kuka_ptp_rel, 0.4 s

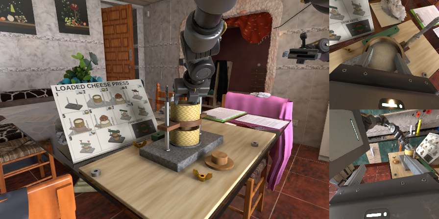R joints 42 43 -28 125 -58 39 -119, 360 -97 371, -35 93 -10, 93 36 10, 110. L joints 37 95 -65 126 -16 -16 -94, 453 452 197, 69 -25 -68, -35 -94 0, 62. Torso joints 777. Base. Camera -129 855 337, 86 -46 -23, -48 -88 -1

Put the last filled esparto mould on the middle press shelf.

R: PTP_REL {A1 -0.11, A2 0.09, A3 0.10, A4 0.19, A5 0.08, A6 0.00, A7 0.07}
L: PTP_REL {A1 0.34, A2 2.89, A3 0.47, A4 1.97, A5 -0.22, A6 1.39, A7 0.87}
L: GRIP(60.2)
